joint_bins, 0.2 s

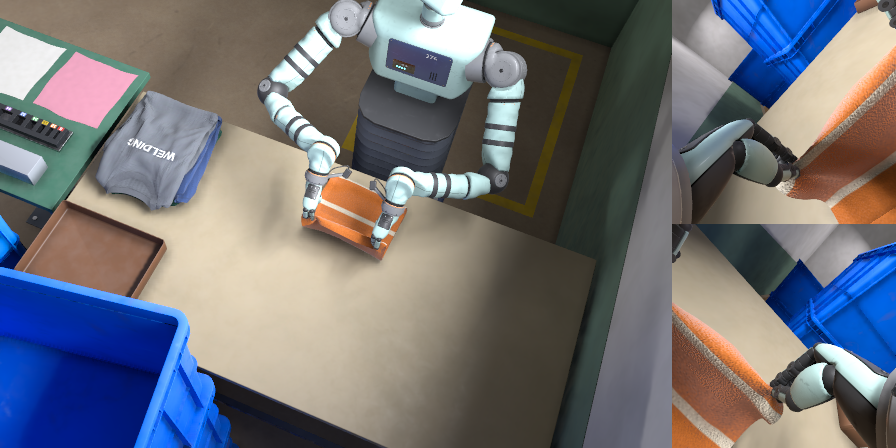R joints 49 39 -46 103 52 -95 88, 548 -134 946, 10 0 -100, 100 -1 10, 0, tips 13 36 103, 18 42 105, 4 33 102. L joints 48 25 -44 97 45 -100 87, 545 68 929, 9 0 -100, -100 0 -9, 0, tips 13 -30 105, 18 -43 106, 5 -42 105. Torso joints 302. Base. Camera 1431 209 2671, -45 -14 -88, -37 93 5

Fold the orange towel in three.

121 135 126 153 123 116 144 0 128 128 128 128 128 128 128 128 128 118 131 127 152 119 117 139 0 128 128 128 128 128 128 128 128 128 128 128 128 128
